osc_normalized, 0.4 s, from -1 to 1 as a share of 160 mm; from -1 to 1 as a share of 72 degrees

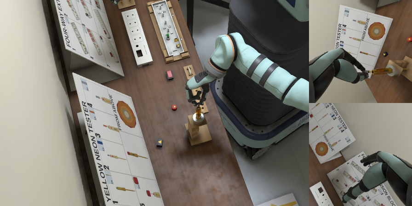R 519 -180 1167, 0 0 -100, 100 0 0, 81, tips 13 -10 103, 18 89 104, 3 90 105. L 524 172 1024, 20 40 -89, -89 45 0, 0, tips 13 -31 104, 13 -48 105, 5 -36 60. Base. Camera 922 689 2380, -19 -39 -90, -82 56 -7

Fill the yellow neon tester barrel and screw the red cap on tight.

[0.000, 0.000, 0.000, 0.000, 0.000, 0.000, -1.00, 0.000, 0.000, 0.000, 0.000, 0.000, 0.000, 0.000, 0.000, 0.000, 0.002, 0.010, -0.021, -0.020, -0.035, 0.000, 0.99, 0.000, 0.000, 0.000, 0.000, 0.000, 0.000, 0.000, 0.000, 0.000, 0.000, 0.000, 0.000]
